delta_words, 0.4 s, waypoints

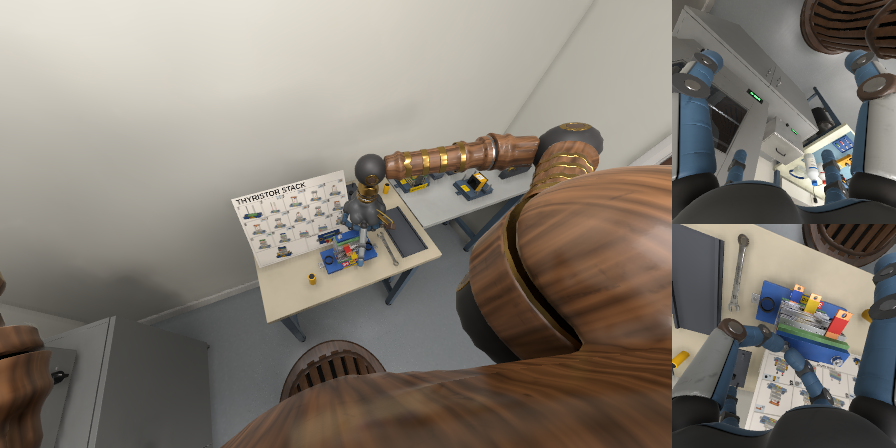R 93 678 449, 1 100 1, -100 1 10, 7, tips 0 -13 163, 135 0 166, 0 14 163, -135 0 166. L -522 340 -184, 0 100 0, 93 0 38, 195, tips 0 110 179, 110 0 179, 0 -110 179, -110 0 179. Base. Head -22 55. Camera 854, 0 82 57, 100 0 0

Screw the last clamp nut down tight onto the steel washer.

R down 2 cw 45 close 7t500503498i500500500m500495497r500500500 L right 0 tipaway 0 B500500500 E500500
